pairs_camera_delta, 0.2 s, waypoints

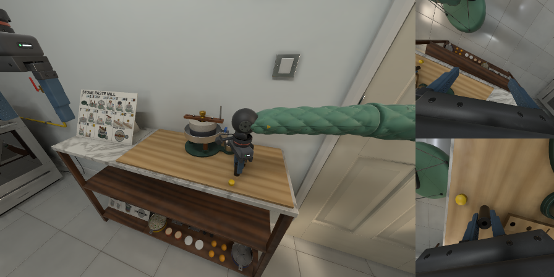R 126 122 574, 0 86 51, -20 -50 84, 24. L -324 -47 261, 0 86 51, -100 -3 5, 110. Camera 447, 0 -86 -51

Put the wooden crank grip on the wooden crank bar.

R: position x=+0 y=+0 z=+0 grip=-24 | L: position x=+0 y=+0 z=+0 rotation rx=+0.1 ry=+0.0 rz=+0.0
